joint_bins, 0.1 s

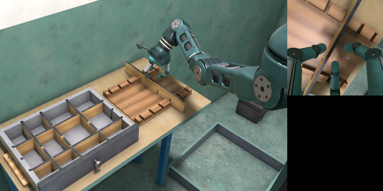R joints 58 54 48 44 -104 71, 470 -444 90, 22 -13 -97, -55 -84 -1, 42, tips 0 -29 152, 25 15 153, -25 15 153. Torso joints 654. Base. Camera 273 624 895, 16 -74 -65, -97 -25 5

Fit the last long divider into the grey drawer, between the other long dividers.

128 128 128 128 128 128 72 128 128 128 128 128 128 128 128 128 128 128 128 128
